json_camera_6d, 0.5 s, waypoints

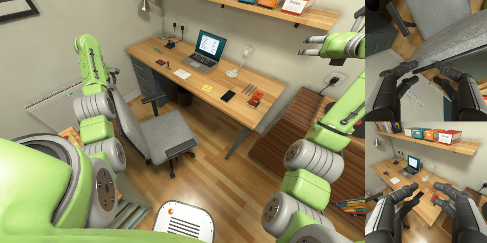R 471 -273 506, 3 -46 89, 100 3 -2, 30, tips 18 -23 147, 18 23 147, -18 23 147, -18 -23 147. L -415 -207 795, -11 39 91, -6 92 -40, 32, tips 19 24 147, 18 -24 147, -18 -24 147, -18 24 146. Base. Head 15 54. Camera 702, 0 -59 -81
{"right": {"position": [0.471, -0.273, 0.506], "rotation": [0.014, -0.889, -0.458, 0.999, 0.027, -0.022], "gripper": 0.030, "thumb": [0.018, -0.023, 0.147], "index": [0.018, 0.023, 0.147], "middle": [-0.018, 0.023, 0.147], "ring": [-0.018, -0.023, 0.147]}, "left": {"position": [-0.415, -0.207, 0.795], "rotation": [0.992, 0.097, 0.076, -0.059, 0.916, -0.396], "gripper": 0.032, "thumb": [0.019, 0.024, 0.147], "index": [0.018, -0.024, 0.147], "middle": [-0.018, -0.024, 0.147], "ring": [-0.018, 0.024, 0.146]}, "base": [0.000, 0.000, 0.000], "head": [0.260, 0.942]}

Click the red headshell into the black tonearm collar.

{"right": {"position": [0.471, -0.273, 0.506], "rotation": [0.015, -0.889, -0.458, 0.999, 0.028, -0.022], "gripper": 0.030, "thumb": [0.018, -0.023, 0.147], "index": [0.018, 0.023, 0.146], "middle": [-0.018, 0.023, 0.146], "ring": [-0.018, -0.023, 0.147]}, "left": {"position": [-0.555, -0.107, 0.764], "rotation": [0.779, 0.585, -0.226, -0.616, 0.645, -0.453], "gripper": 0.032, "thumb": [0.019, 0.024, 0.147], "index": [0.018, -0.024, 0.147], "middle": [-0.018, -0.024, 0.147], "ring": [-0.018, 0.023, 0.146]}, "base": [0.000, 0.000, 0.000], "head": [0.259, 0.942]}
